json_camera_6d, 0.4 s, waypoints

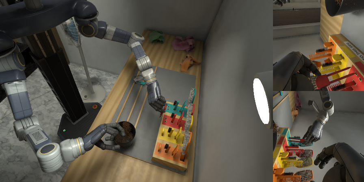R -68 192 611, 86 40 33, 30 -90 30, 34, tips 15 22 124, 23 71 125, 6 71 125, -10 41 66, -21 39 60. L 139 82 785, 72 62 32, 34 -72 60, 13, tips 15 -28 124, 15 -67 125, 6 -44 65, -10 -42 58, -21 -41 53. Base. Camera 850, 4 -63 -78
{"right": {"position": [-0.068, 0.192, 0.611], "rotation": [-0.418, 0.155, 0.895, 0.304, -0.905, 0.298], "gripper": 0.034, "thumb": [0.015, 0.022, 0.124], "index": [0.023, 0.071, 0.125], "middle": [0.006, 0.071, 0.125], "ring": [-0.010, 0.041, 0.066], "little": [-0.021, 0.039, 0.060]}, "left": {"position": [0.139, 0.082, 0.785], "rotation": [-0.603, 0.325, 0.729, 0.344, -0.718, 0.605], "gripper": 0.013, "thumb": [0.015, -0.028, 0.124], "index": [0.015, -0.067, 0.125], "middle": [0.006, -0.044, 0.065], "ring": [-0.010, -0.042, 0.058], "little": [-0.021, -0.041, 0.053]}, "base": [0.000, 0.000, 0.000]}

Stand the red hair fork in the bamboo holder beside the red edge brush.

{"right": {"position": [-0.068, 0.192, 0.611], "rotation": [-0.418, 0.155, 0.895, 0.304, -0.905, 0.298], "gripper": 0.034, "thumb": [0.015, 0.022, 0.124], "index": [0.023, 0.071, 0.125], "middle": [0.006, 0.071, 0.125], "ring": [-0.010, 0.041, 0.065], "little": [-0.021, 0.039, 0.060]}, "left": {"position": [0.160, 0.098, 0.798], "rotation": [-0.515, 0.395, 0.761, 0.346, -0.717, 0.605], "gripper": 0.000, "thumb": [0.017, -0.035, 0.122], "index": [0.016, -0.061, 0.124], "middle": [0.006, -0.044, 0.064], "ring": [-0.010, -0.042, 0.057], "little": [-0.021, -0.042, 0.052]}, "base": [0.000, 0.000, 0.000]}
